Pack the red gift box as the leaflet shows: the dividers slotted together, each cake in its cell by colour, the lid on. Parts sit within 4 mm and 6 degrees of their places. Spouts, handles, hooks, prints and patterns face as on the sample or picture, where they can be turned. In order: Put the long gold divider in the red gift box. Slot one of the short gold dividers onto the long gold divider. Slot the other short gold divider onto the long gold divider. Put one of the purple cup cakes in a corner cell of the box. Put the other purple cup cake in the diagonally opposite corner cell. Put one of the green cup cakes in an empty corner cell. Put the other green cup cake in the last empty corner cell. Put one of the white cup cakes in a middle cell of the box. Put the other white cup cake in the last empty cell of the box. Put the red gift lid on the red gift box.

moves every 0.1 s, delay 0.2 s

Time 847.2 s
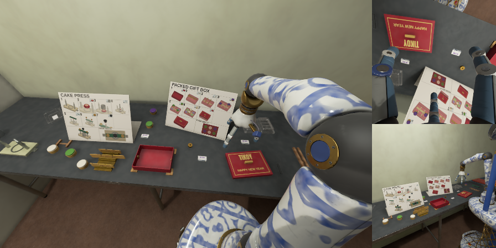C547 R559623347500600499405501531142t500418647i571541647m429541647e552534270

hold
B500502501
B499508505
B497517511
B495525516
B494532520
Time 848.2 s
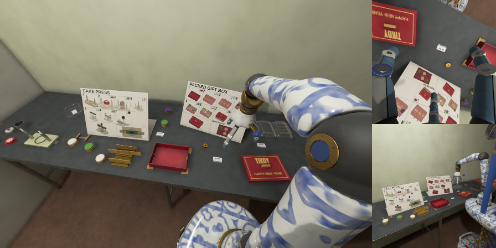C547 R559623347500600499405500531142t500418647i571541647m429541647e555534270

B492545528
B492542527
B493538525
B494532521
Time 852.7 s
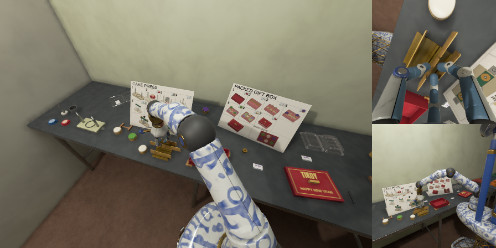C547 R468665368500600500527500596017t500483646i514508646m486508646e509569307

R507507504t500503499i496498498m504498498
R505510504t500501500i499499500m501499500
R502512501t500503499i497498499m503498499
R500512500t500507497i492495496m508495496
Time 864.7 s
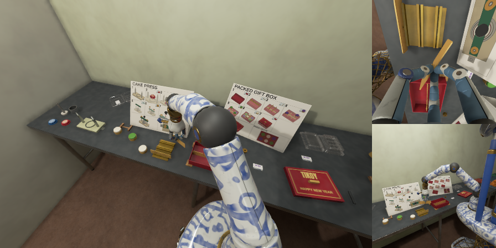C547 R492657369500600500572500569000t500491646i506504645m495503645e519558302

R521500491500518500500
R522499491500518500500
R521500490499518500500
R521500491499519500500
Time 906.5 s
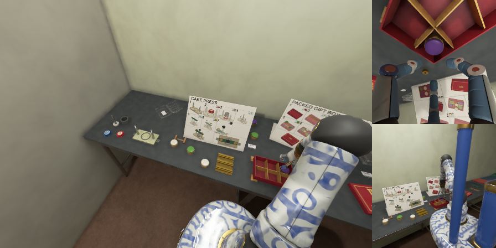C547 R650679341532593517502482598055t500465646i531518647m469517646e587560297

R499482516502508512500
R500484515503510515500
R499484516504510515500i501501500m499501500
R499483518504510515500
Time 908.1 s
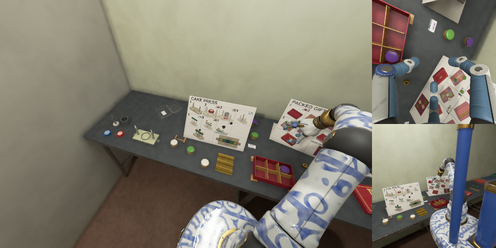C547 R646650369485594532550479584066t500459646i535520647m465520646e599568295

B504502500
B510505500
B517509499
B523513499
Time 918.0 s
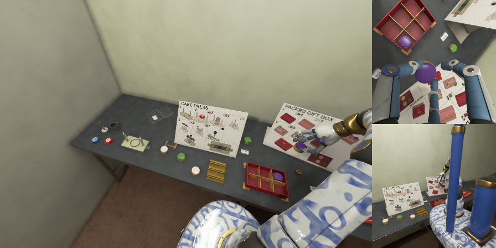C547 R641641349464591522506479598045t500467646i521512645m471517647e603564284

hold
hold
hold
hold
R496503498500497500500
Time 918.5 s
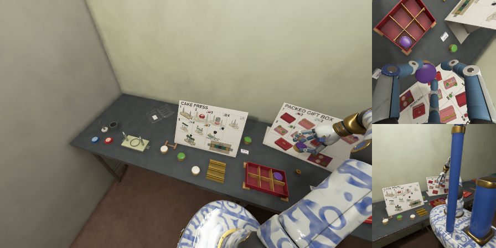C547 R641641349464591522506479598045t500467646i521512645m471517647e603564284

R490506495500494500500
R483511491500490500500
R477516487500486500500
R473519485500484500500
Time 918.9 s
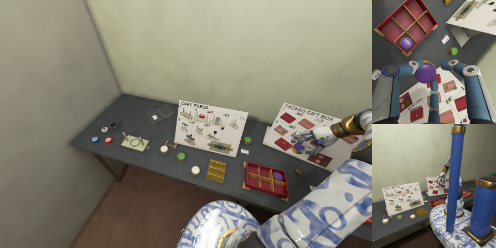C547 R638643347463591520500479598045t500467646i521512645m471517647e603563284

R471520485500483500500
R471521484499482500500
R471521484499482500500
R470521484500482500500
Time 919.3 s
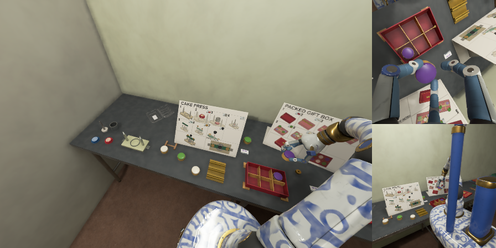C547 R626651340459591511477478595045t500467646i521512645m471517647e601559282

R470520485500482500500
R472519486499482500500
R473519486499482500500
R475518486500482500500
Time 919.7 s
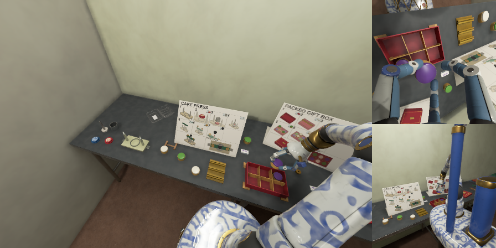C547 R614660333458591499452478585045t500467646i521512645m471517647e598557282

R477517488500482499500
R479516489500482499500
R480515490499483500500
R479517489499487500500
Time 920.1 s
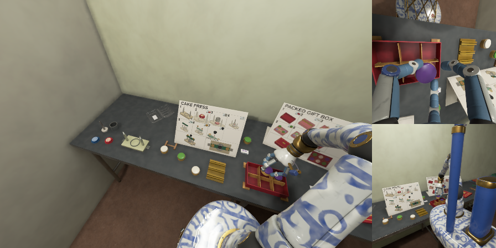C547 R603668327460591488431479569045t500467646i521512645m471517647e596557284

R479519489500492500500
R483517491500496500500
R489513494
R495508497
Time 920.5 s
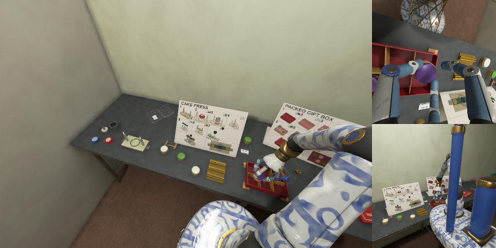C547 R594676322462591481420479556045t500467646i521512645m471517647e595557286

hold
hold
hold
R500505501
R500510502
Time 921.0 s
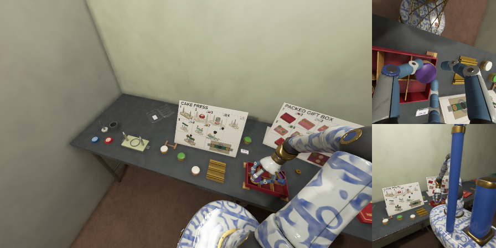C547 R592679321463591480420479556045t500467646i521512645m471517647e595558287

R500513502
R500513501
R500513500
R500512500
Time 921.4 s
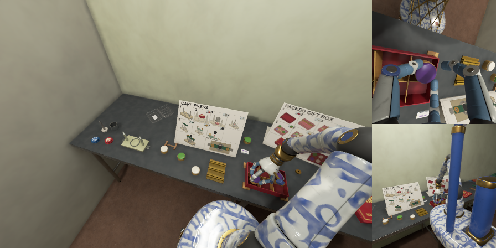C547 R592683322462591480420479556045t500467646i521512645m471517647e597561289

R500509500
R500507500t500505499m504494499
R500504500t500502500m501498500
R500502500t500499500m499500500
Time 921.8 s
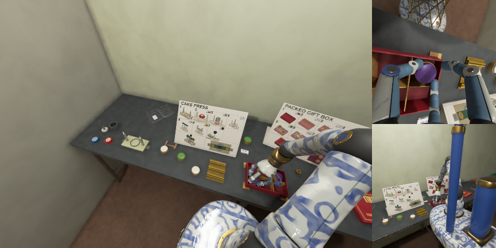C547 R592688322462590480420479556045t500467646i521512645m471517647e599564291

R500501500t500499500i501501500m499501500
R500501500t500498499i502501500m499501499
Ri503502500m498501499
R500499500t500499500m497501500
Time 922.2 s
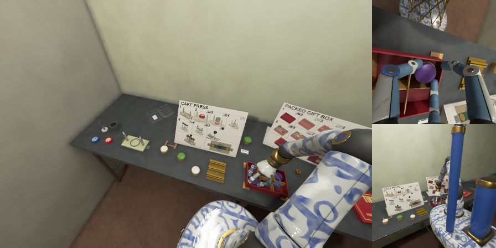C547 R592689322462591480420479556047t500465647i521512645m470518647e599565292

R500497500
R500495500
R500492500i504502501m500499500
R500489500i505503501m501499500
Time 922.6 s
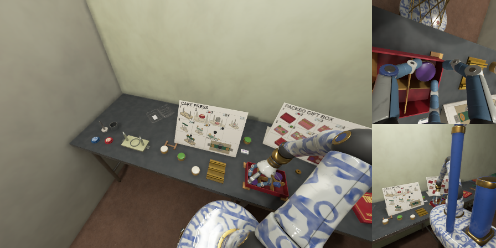C547 R592689322463591480420479556051t500464646i524514645m469519647e599565291

R500487500i505503501
R500487499i504502501
R500489500
R500492500
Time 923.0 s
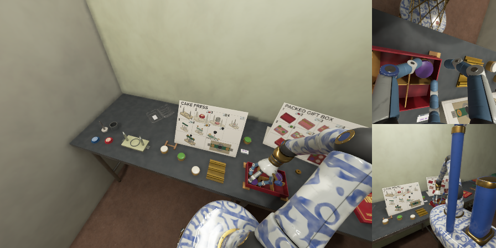C547 R592685322463591480420479556054t500464647i528516646m469518647e598562290

R500496500
hold
hold
R502499507502499499500t500497500i503502500m498501500
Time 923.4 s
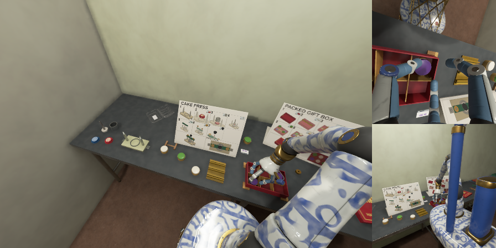C547 R592681322463591480420479556055t500464647i530517646m469518647e596560288

R504499516504497498500t500495500i505503500m495502500
R506499528506495496500t500495500
R508499539508493494500
R510499546511492494500m499501500
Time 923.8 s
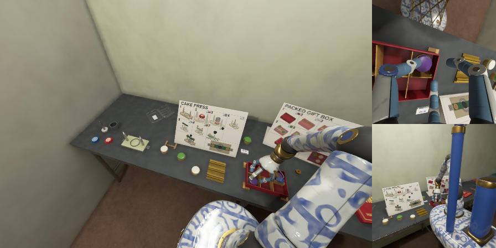C547 R593681325464592482418479554060t500462647i532519646m467519647e596560289

R511500548512492494500
R512499549513492494500
R512499549513491494500
R511499549514491494500
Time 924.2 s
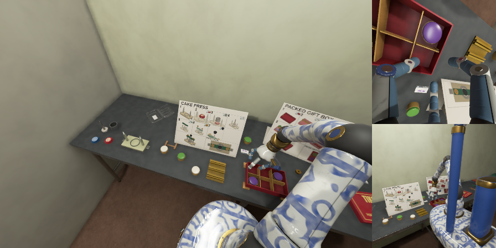C547 R598681344473596492411479541065t500459647i535520646m465520647e595564294

R511500547515491494500
R511500545514492495500
R511499544513492496500
R512499546512492497500
